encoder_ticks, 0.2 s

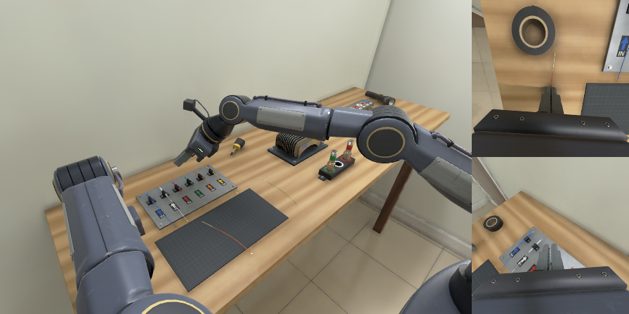R joints -29 77 -13 23 14 47 -27, 747 167 97, 50 50 -71, 70 -71 0, 4. L joints 36 56 51 54 121 -86 0, 599 394 16, 0 -3 -100, -7 -100 3, 1. Torso joints 442. Camera 209 420 499, 63 -54 -56, -64 -77 1
1723,2929,1897,2311,2203,2578,1736,4,2462,2685,2628,2661,3426,1072,2050,1,442

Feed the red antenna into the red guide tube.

1723,2929,1897,2312,2204,2578,1736,7,2464,2686,2664,2639,3484,1038,2047,4,442
